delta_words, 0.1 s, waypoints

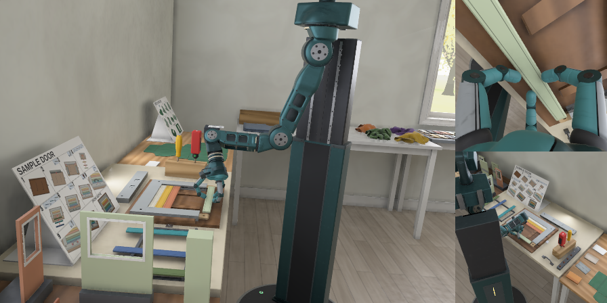R -29 553 1437, -10 100 0, -47 -5 88, 37, tips 0 -27 136, 24 14 136, -23 13 135. Base. Camera 1379, 2 24 97, 100 -7 0

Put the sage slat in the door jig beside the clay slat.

R left 3 down 6 tipleft 1 close 4t500501500i498499499m501499499 B500500499
